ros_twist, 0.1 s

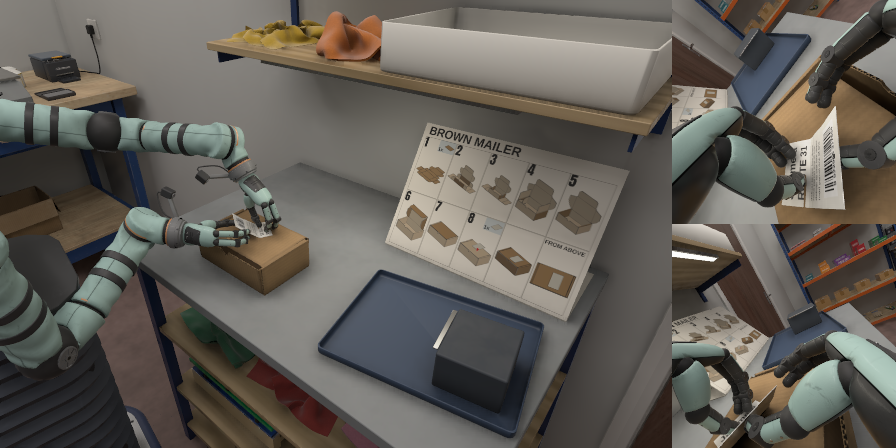R 497 -151 897, 97 -7 -24, -5 -99 9, 44, tips 17 6 103, 18 62 105, 3 62 106. L 557 -142 880, 4 -1 -100, -25 97 -2, 15, tips 12 -27 103, 18 -54 104, 4 -55 104. Base. Camera 138 -919 1415, 54 66 -52, 77 -63 -1

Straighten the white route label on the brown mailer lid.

right_twist: {linear: {x: 0.000, y: 0.000, z: 0.000}, angular: {x: 0.00, y: 0.00, z: 0.00}}
right_gripper: {position: 0.041}
right_thumb: {thumb_x: -0.015, thumb_y: 0.021, thumb_z: -0.005}
right_index: {index_x: 0.000, index_y: 0.000, index_z: 0.000}
right_middle: {middle_x: 0.000, middle_y: 0.000, middle_z: 0.000}
left_twist: {linear: {x: 0.000, y: 0.000, z: 0.000}, angular: {x: 0.00, y: 0.00, z: 0.00}}
left_gripper: {position: 0.024}
left_thumb: {thumb_x: 0.000, thumb_y: 0.001, thumb_z: 0.010}
left_index: {index_x: 0.000, index_y: 0.000, index_z: 0.000}
left_middle: {middle_x: 0.000, middle_y: 0.000, middle_z: 0.000}
cmd_vel: {linear: {x: 0.000, y: 0.000}, angular: {z: 0.00}}
